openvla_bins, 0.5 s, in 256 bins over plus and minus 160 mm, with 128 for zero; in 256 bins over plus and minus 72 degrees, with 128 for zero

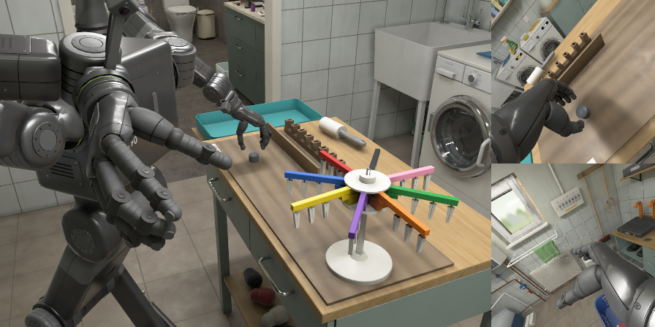R -45 19 427, 85 51 -11, -34 38 -86, 96, tips 15 -12 123, 21 106 124, 4 106 125, -13 107 122, -28 104 102. L 24 -58 1508, 3 88 47, -100 7 -7, 49, tips 15 -15 124, 21 -79 126, 4 -79 125, -13 -78 122, -28 -81 110. Base. Camera 724, -3 -88 -47

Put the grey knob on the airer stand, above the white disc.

128 128 128 128 128 128 255 128 128 128 128 128 128 128 128 128 128 128 128 128 128 128 129 149 140 128 128 128 97 128 122 128 128 134 128 128 132 128 128 134 128 128 133 128 128 128 128
